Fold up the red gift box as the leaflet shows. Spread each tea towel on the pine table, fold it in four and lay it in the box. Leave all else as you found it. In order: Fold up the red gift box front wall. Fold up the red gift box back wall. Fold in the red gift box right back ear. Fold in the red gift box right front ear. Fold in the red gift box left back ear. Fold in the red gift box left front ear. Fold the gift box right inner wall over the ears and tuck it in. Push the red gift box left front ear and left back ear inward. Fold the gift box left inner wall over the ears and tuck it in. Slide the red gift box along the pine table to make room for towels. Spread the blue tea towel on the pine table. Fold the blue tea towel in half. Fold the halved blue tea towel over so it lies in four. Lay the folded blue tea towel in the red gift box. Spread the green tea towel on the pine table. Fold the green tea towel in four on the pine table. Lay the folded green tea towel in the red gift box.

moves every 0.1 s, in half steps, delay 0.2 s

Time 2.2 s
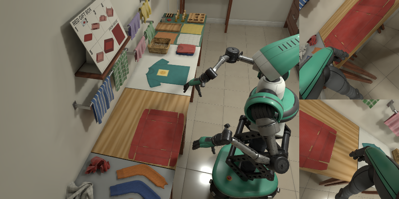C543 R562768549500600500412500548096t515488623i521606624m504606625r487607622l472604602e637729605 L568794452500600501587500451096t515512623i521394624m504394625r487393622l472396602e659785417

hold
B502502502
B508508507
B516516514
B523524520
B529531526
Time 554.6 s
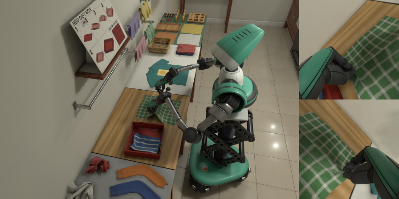C543 R506802597501600500400501510000t516540625i522553627m505552626r487547622l473549609e598772645 L491802547500600500590499457000t514457624i522450626m503449626r487453622l472451610e549774462

R487458502 L490456502
R486456504 L490456502
R486456504 L487456502
R486458504e479478500 L486458504
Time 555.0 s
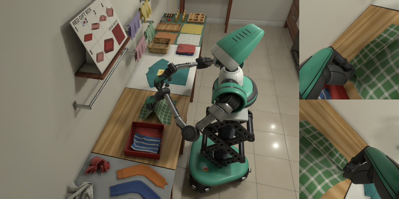C543 R503793598501600500400501510000t516540625i522553627m505552626r487547622l473549609e594769644 L489793547500600500590500457000t514457624i522450626m503449626r487453622l472451610e546771464

R482460506 L482460506
R478460508 L479460506
R476460506 L476460506
R476460506 L476462506
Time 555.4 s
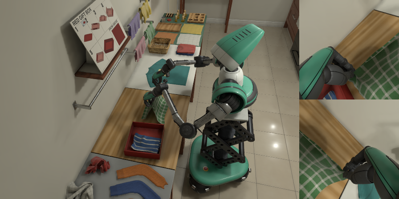C543 R499784599501600500400501509000t516540625i522553627m505552626r487547622l473549609e589765644 L486784548500600500590499457000t514457624i522450626m503449626r487453622l472451610e543768467

R478462508 L476462506e481474516
R476462506 L476462506
R475462508 L476462506
R478466508 L478466508
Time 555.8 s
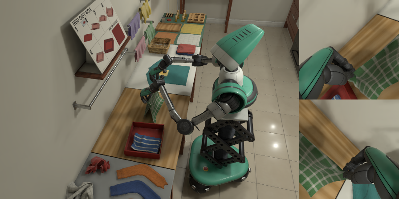C543 R494776600501600500400501509000t516540625i522553627m505552626r487547622l473549609e584761641 L480776550500600499590499457000t514457624i522450626m503449626r487453622l472451610e539763471

R481472507 L479470506
R485476506 L483476504
R489482504 L489484501
R494490500 L494492500
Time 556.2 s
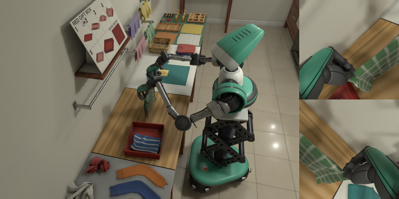C543 R490770601501600500400501509000t516540625i522553627m505552626r487547622l473549609e580758640 L476770551501600499590499457000t514457624i522450626m503449626r487453622l472451610e536759475

hold
L500498500
hold
hold
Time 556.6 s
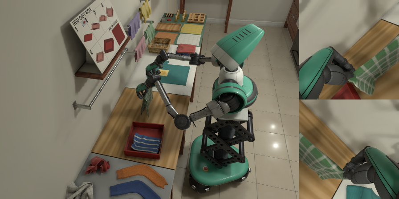C543 R489769601501600500400501509000t516540625i522553627m505552626r487547622l473549609e579757639 L475769551500600500590499457000t514457624i522450626m503449626r487453622l472451610e536759475

hold
hold
hold
hold
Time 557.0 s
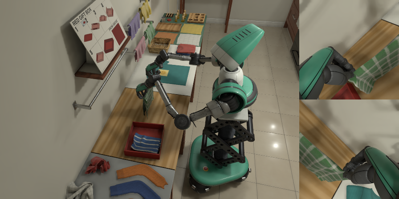C543 R489769601501600500400501509000t516540625i522553627m505552626r487547622l473549609e579757639 L475769551500600500590500457000t514457624i522450626m503449626r487453622l472451610e536759475

hold
hold
hold
hold
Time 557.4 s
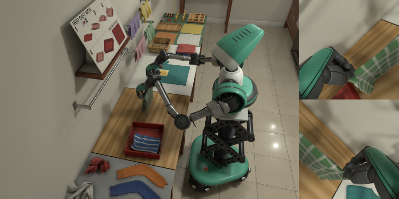C543 R489769601501600500400501509000t516540625i522553627m505552626r487547622l473549609e579757639 L475769551500600500590500457000t514457624i522450626m503449626r487453622l472451610e536759475

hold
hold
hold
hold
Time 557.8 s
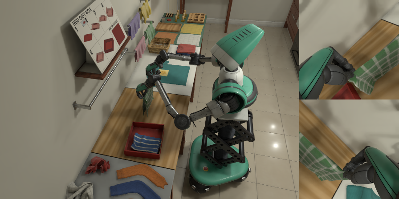C543 R489769601501600500400501509000t516540625i522553627m505552626r487547622l473549609e579757639 L475769551500600500590500457000t514457624i522450626m503449626r487453622l472451610e536759475

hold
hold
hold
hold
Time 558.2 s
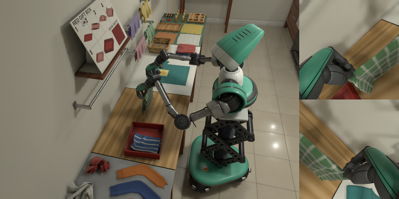C543 R489769601501600500400501509000t516540625i522553627m505552626r487547622l473549609e579757639 L475769551500600500590500457000t514457624i522450626m503449626r487453622l472451610e536759475

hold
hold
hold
R504508498 L504508498
